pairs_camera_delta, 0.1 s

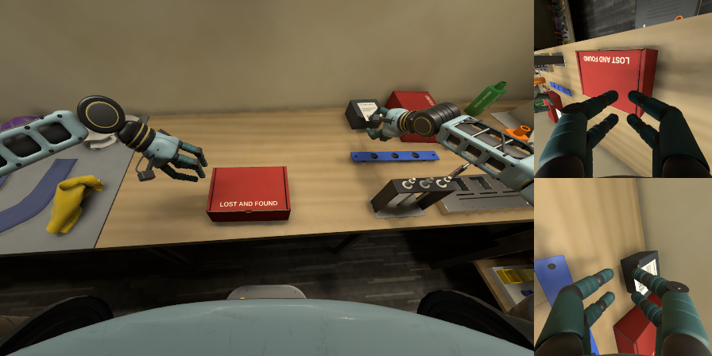R 381 -187 677, -11 -22 97, 16 -97 -20, 23, tips 18 -20 131, 19 19 131, -19 19 131, -19 -20 131. L -184 -20 512, 57 44 69, -82 33 47, 12, tips 19 14 131, 19 -14 131, -19 -14 131, -19 13 131. Base. Head -1 56. Camera 584, 0 -55 -83

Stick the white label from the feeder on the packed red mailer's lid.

R: position x=+44 y=-23 z=+39 rotation rx=+8.4 ry=+12.6 rz=+0.0 grip=+1 thumb thumb_x=+0 thumb_y=+0 thumb_z=+1 index index_x=+0 index_y=+0 index_z=+0 middle middle_x=+0 middle_y=+0 middle_z=+0 ring ring_x=+0 ring_y=+0 ring_z=+0 | L: position x=+0 y=+0 z=+0 rotation rx=+0.0 ry=-0.1 rz=+0.1 grip=+1 thumb thumb_x=+0 thumb_y=+0 thumb_z=+0 index index_x=+0 index_y=-1 index_z=+1 middle middle_x=+0 middle_y=+0 middle_z=+0 ring ring_x=+0 ring_y=+0 ring_z=+0 | base forward=+0 left=+0 turn_left=+0.0
